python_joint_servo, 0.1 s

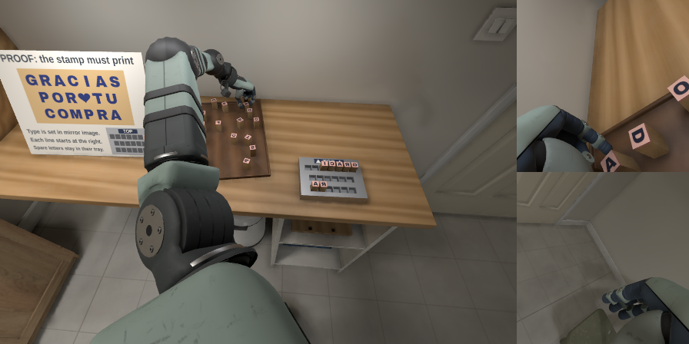R joints 170 65 38 136 82 1 -11, 398 -338 203, 0 0 -100, 94 -35 0, 81, tips 13 -10 103, 18 89 104, 3 90 105, -11 90 102. L joints 134 64 -32 54 -33 -37 -49, 418 670 42, 0 0 -100, -100 8 0, 15, tips 12 -20 105, 13 -58 105, 5 -36 62, -9 -34 55. Torso joints 717. Base. Head 58 54. Camera 91 63 580, 31 49 -81, 85 -53 0
right.servo_j([2.961, 1.140, 0.667, 2.371, 1.426, 0.017, -0.184])
right.gripper.move(0.081)
right.move_thumb(0.013, -0.010, 0.103)
right.move_index(0.018, 0.089, 0.104)
right.move_middle(0.003, 0.090, 0.105)
right.move_ring(-0.011, 0.090, 0.102)
left.servo_j([2.343, 1.118, -0.551, 0.940, -0.584, -0.647, -0.850])
left.gripper.move(0.015)
left.move_thumb(0.012, -0.020, 0.105)
left.move_index(0.013, -0.058, 0.105)
left.move_middle(0.005, -0.036, 0.062)
left.move_ring(-0.009, -0.034, 0.055)
torso.move(0.717)
base.move(0.000, 0.000, 0.000)
head.move(1.013, 0.949)

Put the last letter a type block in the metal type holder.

left.servo_j([2.343, 1.118, -0.551, 0.942, -0.584, -0.645, -0.850])
left.gripper.move(0.010)
left.move_thumb(0.013, -0.025, 0.105)
left.move_index(0.013, -0.055, 0.105)
left.move_middle(0.005, -0.037, 0.062)
head.move(1.011, 0.949)
